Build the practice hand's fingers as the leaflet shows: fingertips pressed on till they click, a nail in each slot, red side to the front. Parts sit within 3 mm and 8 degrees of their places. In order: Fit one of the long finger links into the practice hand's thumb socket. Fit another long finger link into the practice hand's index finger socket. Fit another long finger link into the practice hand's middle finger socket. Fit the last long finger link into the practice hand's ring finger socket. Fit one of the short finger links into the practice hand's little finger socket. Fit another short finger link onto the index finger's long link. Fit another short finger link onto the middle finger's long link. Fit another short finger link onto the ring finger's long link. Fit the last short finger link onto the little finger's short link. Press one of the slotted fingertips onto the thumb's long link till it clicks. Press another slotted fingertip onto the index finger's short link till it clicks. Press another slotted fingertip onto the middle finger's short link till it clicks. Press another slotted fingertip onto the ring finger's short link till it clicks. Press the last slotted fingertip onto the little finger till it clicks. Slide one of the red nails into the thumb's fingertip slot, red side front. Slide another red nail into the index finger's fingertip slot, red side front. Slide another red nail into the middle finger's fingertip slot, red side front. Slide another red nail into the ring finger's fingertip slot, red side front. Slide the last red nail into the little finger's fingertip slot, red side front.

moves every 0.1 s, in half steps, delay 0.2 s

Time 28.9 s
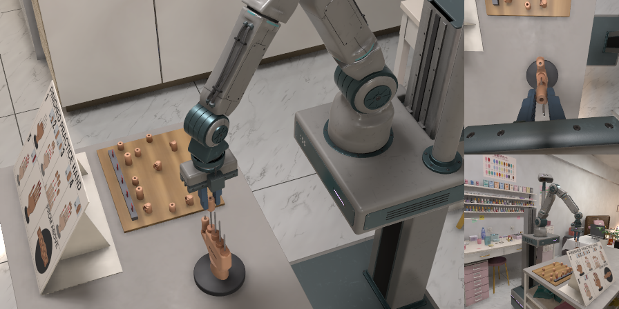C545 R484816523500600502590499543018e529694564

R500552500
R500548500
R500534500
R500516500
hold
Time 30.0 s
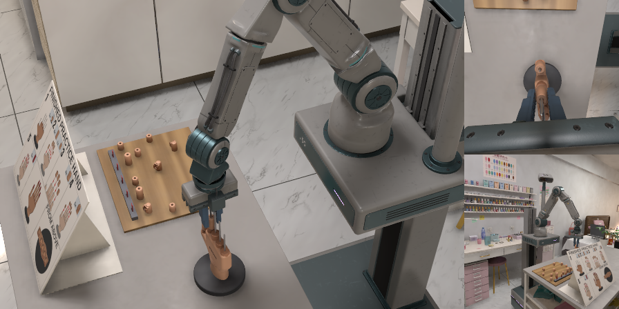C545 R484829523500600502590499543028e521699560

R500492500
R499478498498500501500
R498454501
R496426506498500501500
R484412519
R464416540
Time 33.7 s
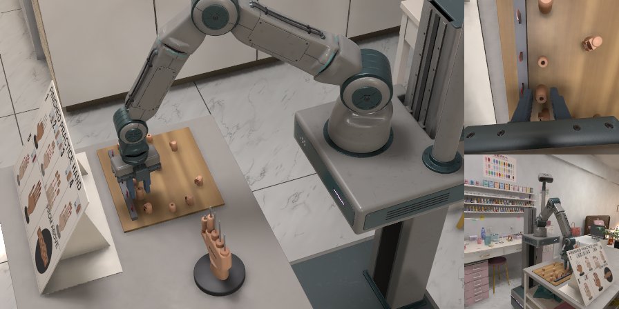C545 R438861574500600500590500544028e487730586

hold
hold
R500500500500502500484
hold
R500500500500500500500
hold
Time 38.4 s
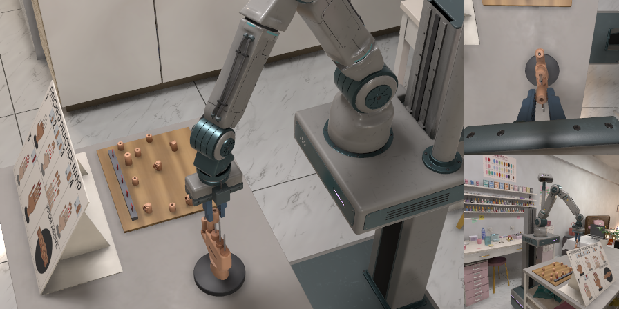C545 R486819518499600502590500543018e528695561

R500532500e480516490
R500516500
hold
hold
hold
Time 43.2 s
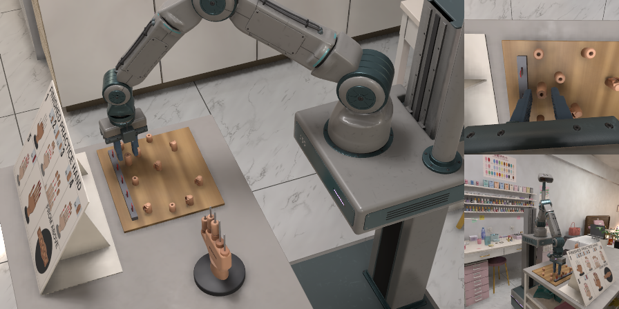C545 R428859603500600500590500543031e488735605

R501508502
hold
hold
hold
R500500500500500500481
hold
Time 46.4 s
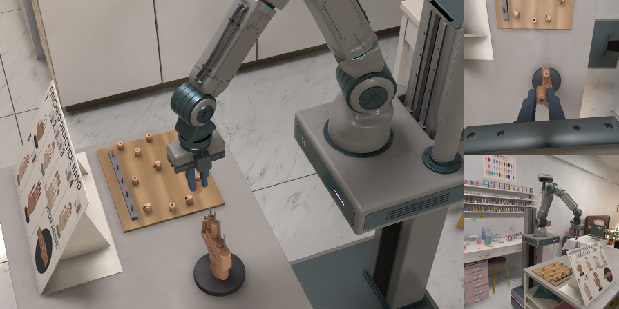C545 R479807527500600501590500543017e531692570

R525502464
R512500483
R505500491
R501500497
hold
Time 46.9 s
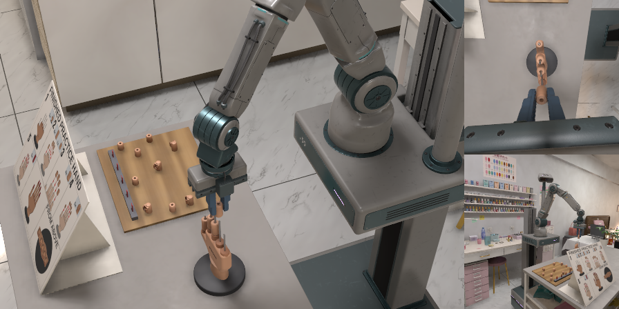C545 R489807513500600500590500543017e533692564

hold
R500506500
R500514500502500499500
R498518501
R498516501
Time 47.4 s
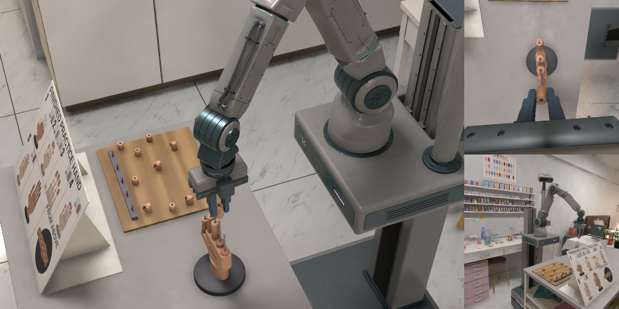C545 R489808513500600501590500543017e532692563

R501514502
R503518501
R500532500
R497544499
R500552500
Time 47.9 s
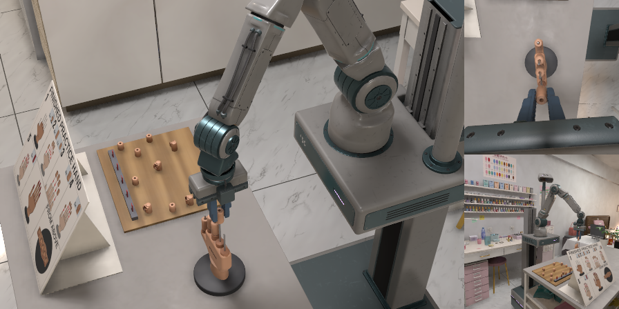C545 R489813513500600501590499543017e530694562

R500552500
R500552500
R500548500e471522485
R500532500
R500516500
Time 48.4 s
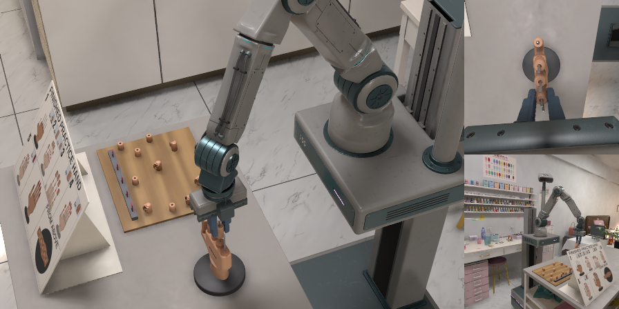C545 R489826513500600501590499543017e523698557

hold
hold
hold
R500498500500500500512
hold
hold
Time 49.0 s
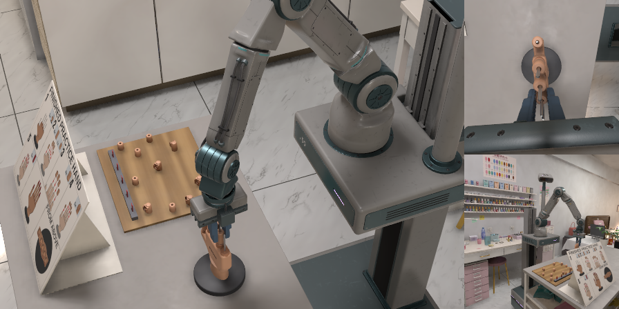C545 R489829513500600501590499543022e521701556

hold
R500494500
R500480500498500501500
R498456501
R497428504
R489414519
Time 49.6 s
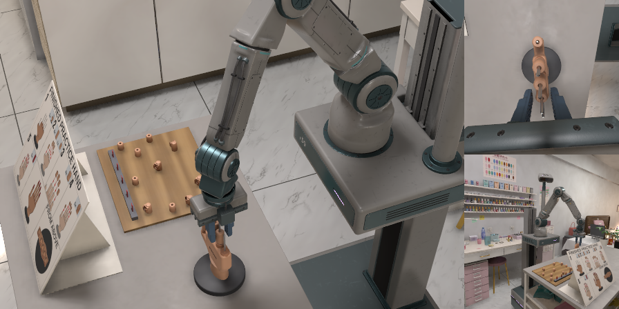C545 R489826513500600501590500543029e523698558

R477416540
R462444565
R450480581
R447518585
R448546582e459516531
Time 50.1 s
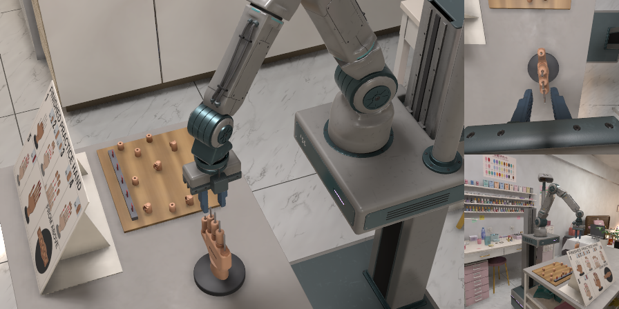C545 R483808522500600500590500543029e531692568

R454564575
R458576569
R461580563
R464584559
R462584560
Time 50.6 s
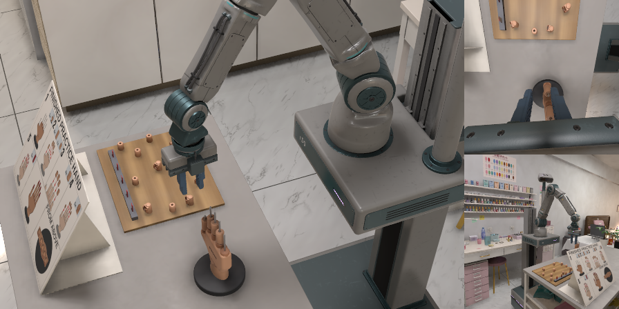C545 R471822542500600500590500543029e518698574

R462584560
R464580559
R467576556
R472562544
R482542531
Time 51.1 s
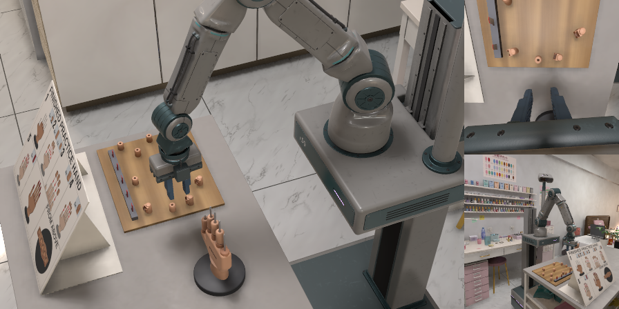C545 R462843557500600500590500543029e502711578

R490522516
R495512509
hold
hold
hold
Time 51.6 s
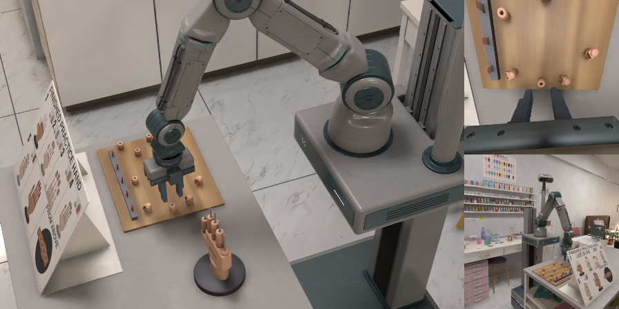C545 R459852563500600500590500543029e498716580

hold
hold
R500510500
R500524500e485518505
R498540501e477528502
R496546502e473534495
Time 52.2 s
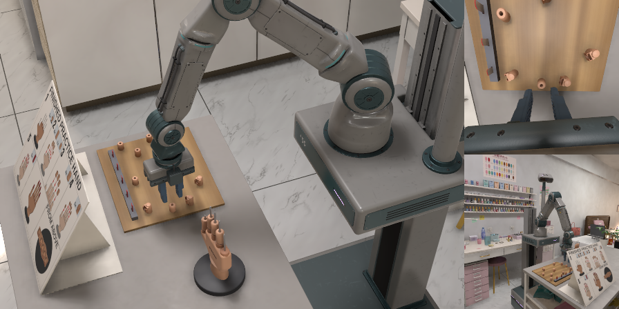C545 R459853563500600500590500543029e497716579

R499542503e478528491
R500530500e486520493
R500516500e492512497
R500508500e496506497
R500502500e499500498
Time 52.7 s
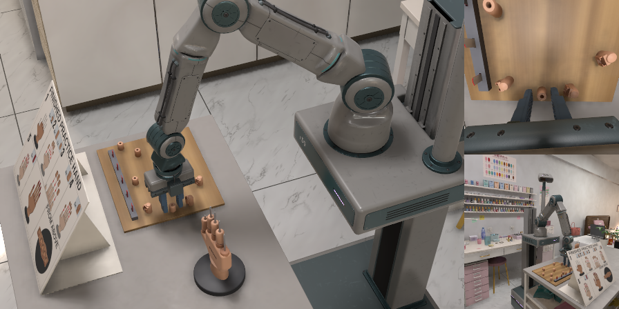C545 R458863563500600500590500543029e492723579

hold
hold
R500500500500500500481
hold
hold
hold
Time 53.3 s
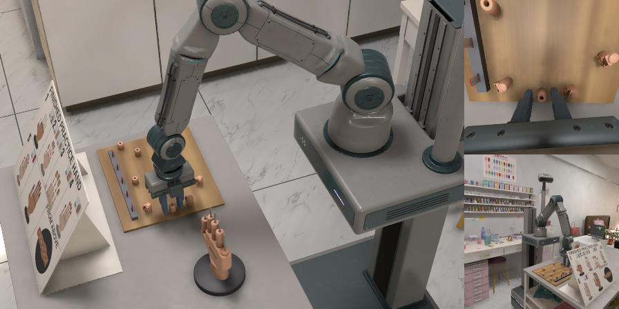C545 R458863563500600500590500543027e491724578

R500492500
R500480500500500500493
R502456499
R505428493
R510406484
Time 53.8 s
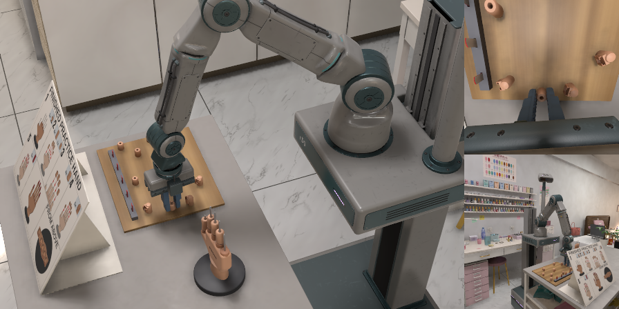C545 R458859563500600500590500543016e494721579

R518398472
R526400461
R531406450
R536410441
R537414438e566454489
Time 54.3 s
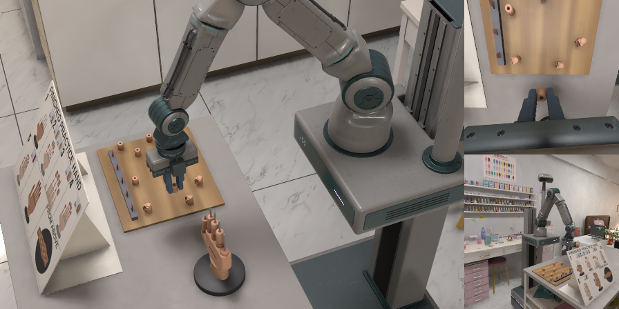C545 R462837557500600500590500543016e506707579

R538416435
R541420434
R544428426
R550442419
R553462411
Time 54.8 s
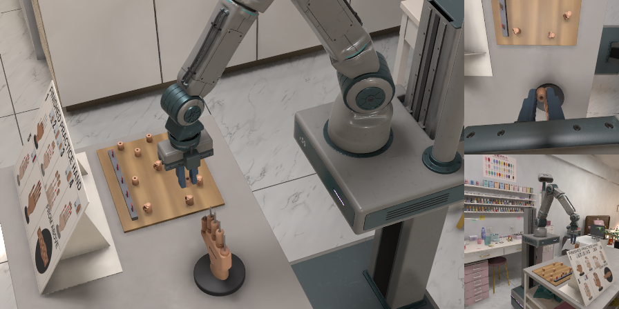C545 R473814538500600500590500543016e526694574

R555482407
R555496407
R554502410
R544504426e496506473
R530504450e494504483
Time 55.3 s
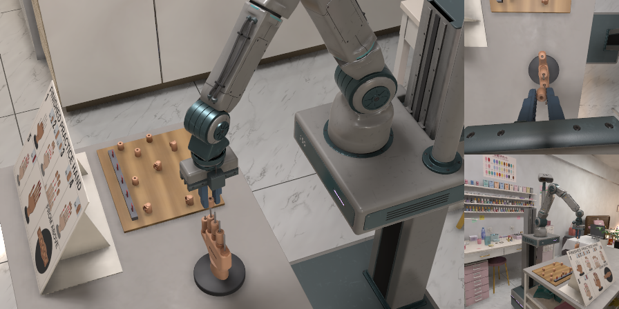C545 R486809517500600501590500543016e531692567

R513502476
R507500488497500499500
hold
hold
hold
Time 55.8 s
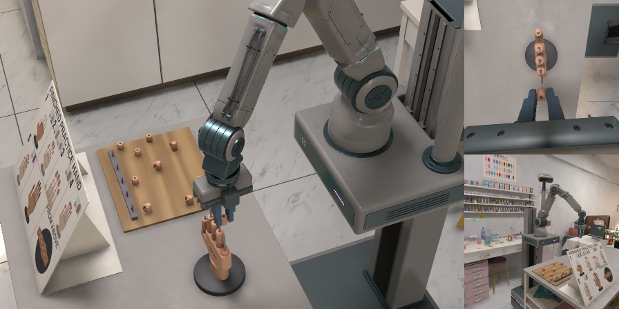C545 R491809508500600500590500543016e531693562

R500512500503500501500
R500524500
R500532500
R498532501
R501528502
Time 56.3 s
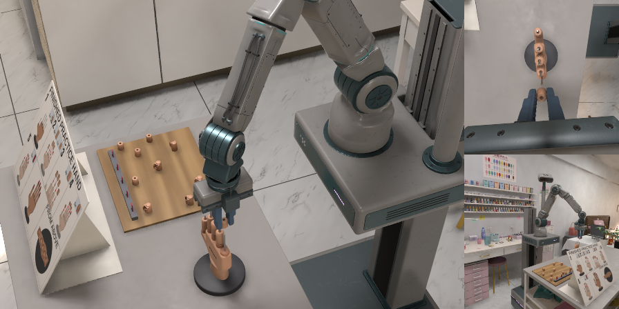C545 R491812508500600501590500543016e530694561

R500522500
R500518500
R500518500
R500526500
R500534500
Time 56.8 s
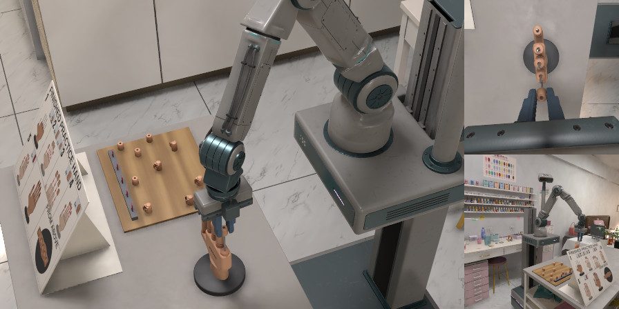C545 R491819508500600501590500543016e526697558

R500540500
R500542500
R500540500
R500538500
R500526500
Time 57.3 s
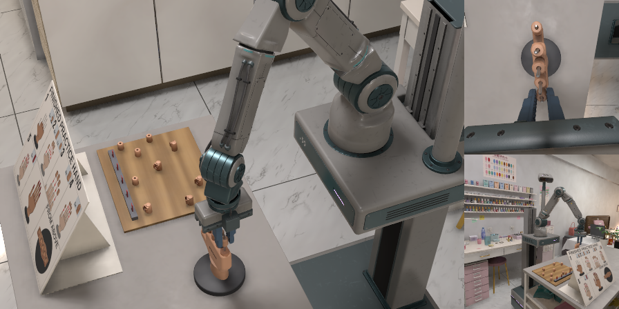C545 R491829508500600501590500543016e521701553

R500514500
hold
hold
R500500500500500500513
hold
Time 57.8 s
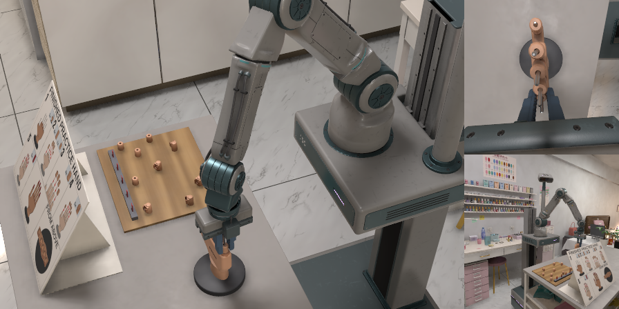C545 R491832508500600501590500543016e520703551

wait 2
R500498500
R500486500
R500468500497500499500
R499438503e524472537
R497414508e538462546
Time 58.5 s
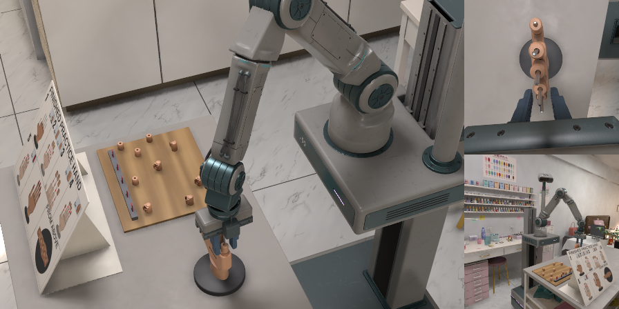C545 R491832508500600501590500543029e520703552

R485398525e548458555
R472404549e548462559
R454442580e529474555
R442484601e503490547
R435520611502500499500e480502543
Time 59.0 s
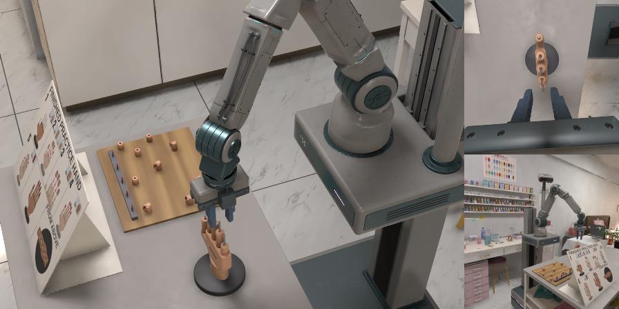C545 R488811512500600500590500543029e530694564

R435536611e468512540
R439546609e460518537
R440552606e454522538
R441554604e449526538
R439554604e447530543
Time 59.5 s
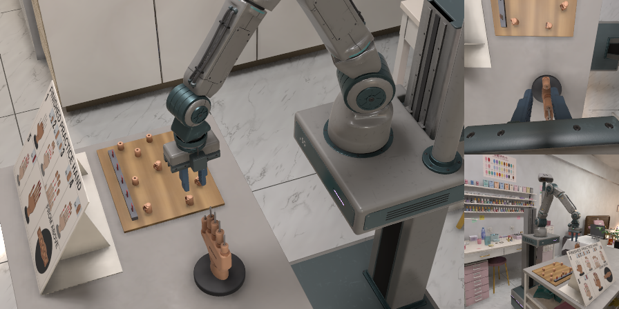C545 R473814539500600500590500543029e525694575

R439554604e448534545
R439554604e448540549
R441554604501500502500e450542553
R442552605
R442552605
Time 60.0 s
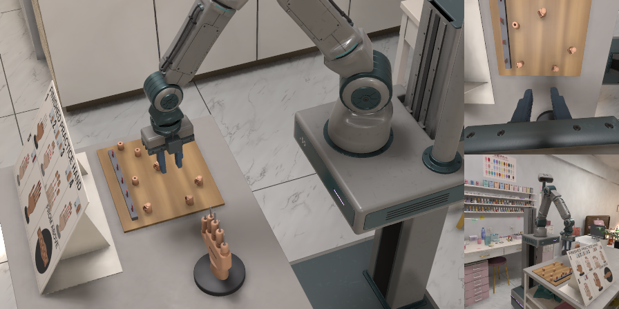C545 R458828566501600500590499543029e512703586

R441554604
R441554604
R443552603
R446548597e469562559
R453542582e474558552
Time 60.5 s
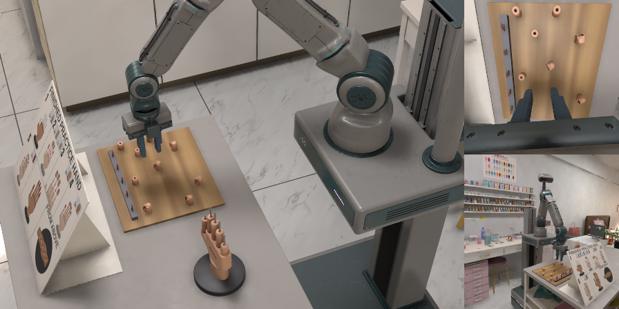C545 R442843595500600500590500543029e498719603

R466530558
R481518534
R492508515
R496504506
R497500504
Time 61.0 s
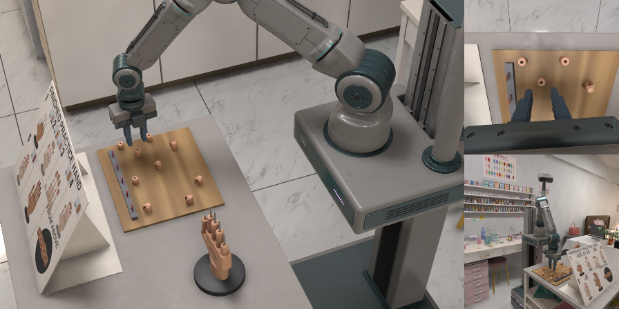C545 R433852611500600500590500543029e494729612

hold
hold
hold
R500510500
R500524500
R501540497
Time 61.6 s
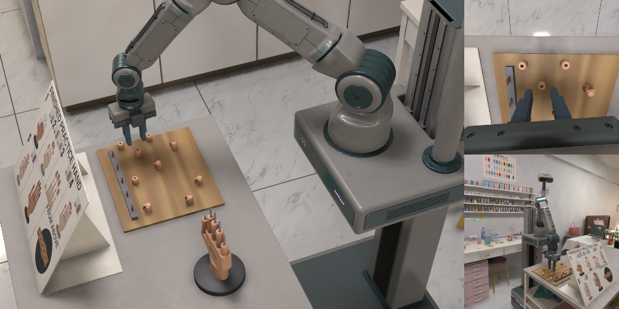C545 R433852611500600500590500543029e494729612

R501548497
R501542497
R500530500
R500516500
R500508500
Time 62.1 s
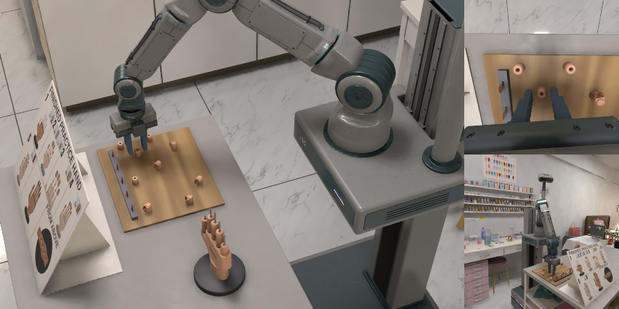C545 R433861611500600500590500543029e490735612

hold
R500500500
hold
hold
R500500500500500500481
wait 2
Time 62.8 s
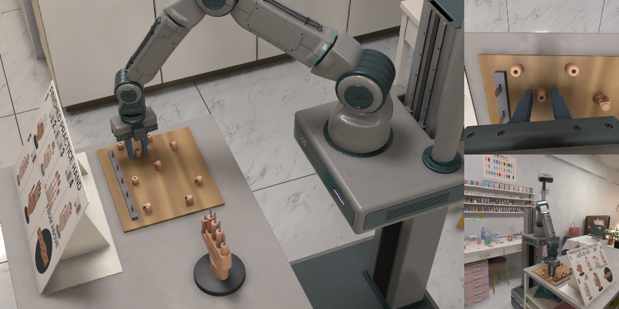C545 R433863611500600500590500543029e489737612

hold
R500492500
R500480500
R503456496
R508428489
R516408473e539432488
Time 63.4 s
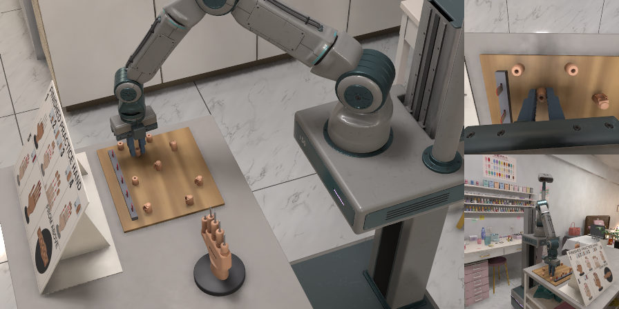C545 R433862611500600500590500543016e490736611

R528404451
R539416433
R547428418
R552438413
R553440411
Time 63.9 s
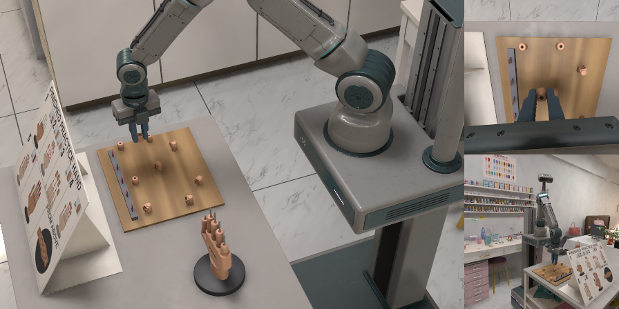C545 R438841602499600500590501543016e499719606

R554442410
R554442408e548452457
R554444408e550456461
R553442411
R554444408
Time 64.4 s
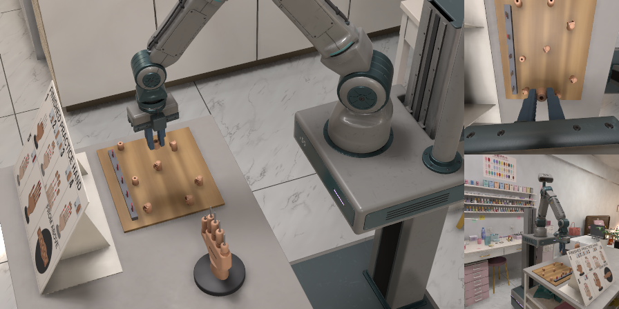C545 R453824577500600500590500543016e514701591

R555446407
R554454405
R555462403
R558476399
R560488398e520492468
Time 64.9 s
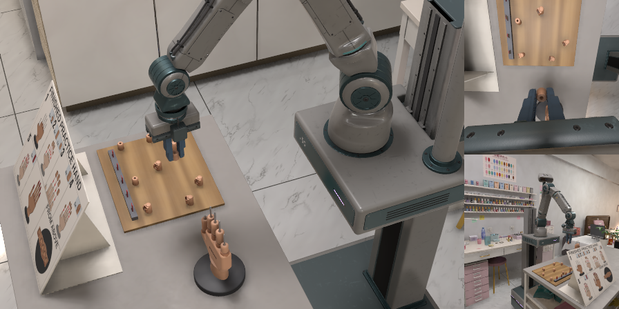C545 R465812556499600500590500543016e525694582

R559498401
R555504407
R545504423
R529502449
R515500475
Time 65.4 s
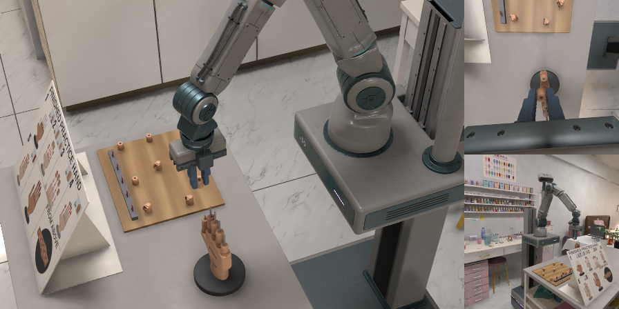C545 R479809531500600500590500543016e530692573

R506500488
R504500494
R501500497
hold
hold
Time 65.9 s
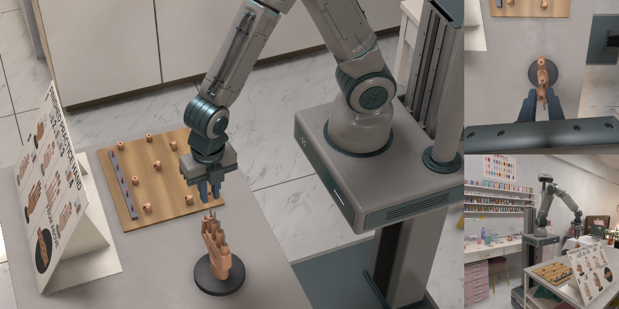C545 R484809523500600500590500543016e531692570

R500508500
R500516500
R500520500501500497500
R500518500
R500516500500500500500
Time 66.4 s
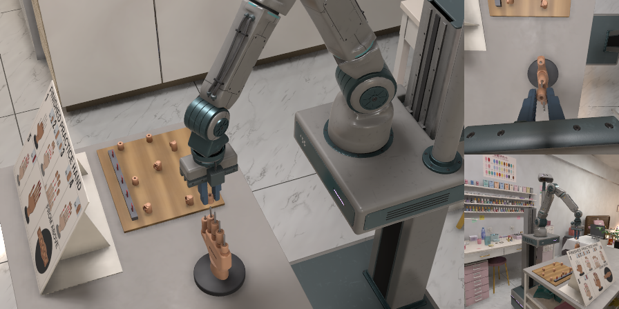C545 R484811523500600500590500543016e529693569

R501518502
R501524502
R500530500
R500534500
R500532500
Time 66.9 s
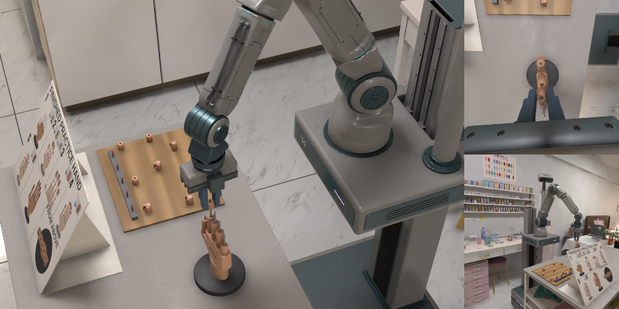C545 R484816524500600500590499543016e526695567

R500522500
R500510500
R500504500
hold
R500500500
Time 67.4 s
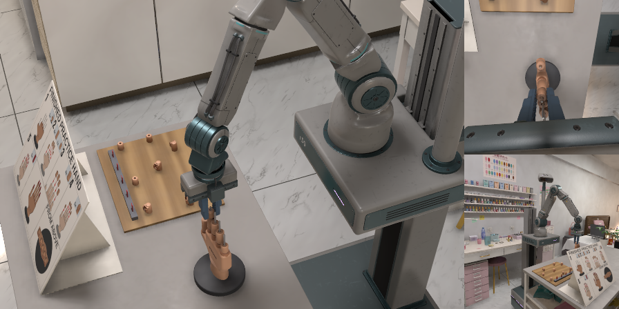C545 R484822523500600501590500543016e523697566

hold
R500500500500500500513
hold
hold
hold
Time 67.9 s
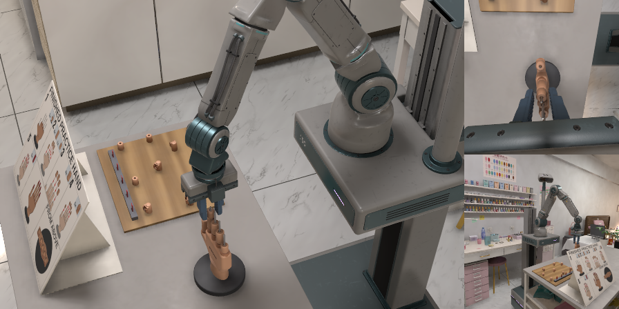C545 R484822523500600501590500543029e523697566

R500498500
R500486500
R499470503
R494444516498500501500
R485426534
R470440567500500500500e534476548
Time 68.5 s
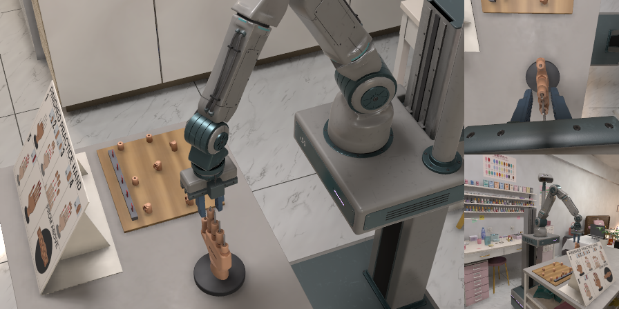C545 R483816524500600500590500543029e527694568

R459472595e513488549
R451506612
R450526613
R452542609
R452550607
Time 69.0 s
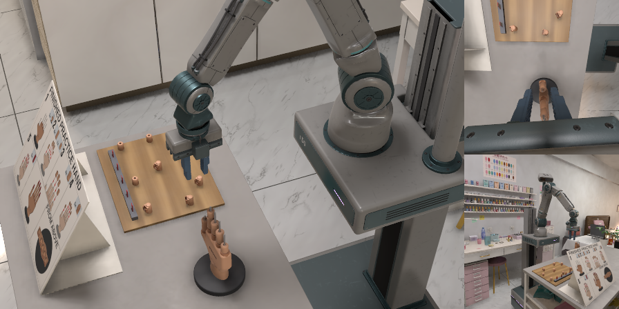C545 R475810544500600500590500543029e531691577

R453554605
R454556604e450532548
R454556604e450536553
R453556605e453540554
R454556604e454542553
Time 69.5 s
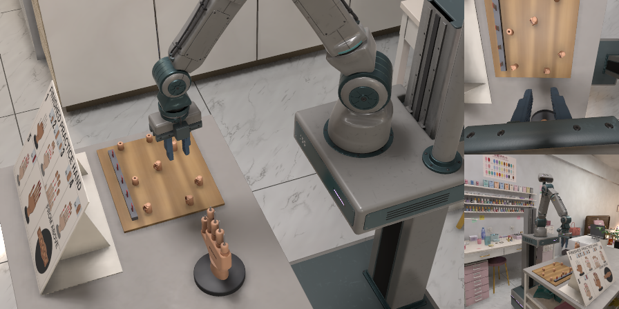C545 R463823571500600500590500543029e520697588

R454556604e456546556
R454554604e457550558
R454556604e461554558
R454556604e464558559
R454554604e467562560
